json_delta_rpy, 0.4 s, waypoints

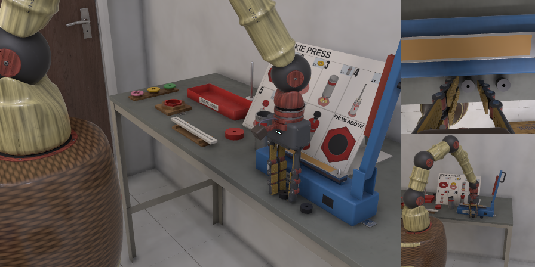R 527 -252 845, 0 0 -100, 7 -100 0, 38. Base. Camera -62 -942 1385, 43 81 -40, 87 -49 -3

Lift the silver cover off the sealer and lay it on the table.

{"arm": {"position": {"x": 9.4, "y": 5.8, "z": 104.3}, "rotation": {"roll": -0.1, "pitch": -0.3, "yaw": -10.3}}, "base": {"forward": 0.1, "left": 0.0, "turn_left": 0.0}}
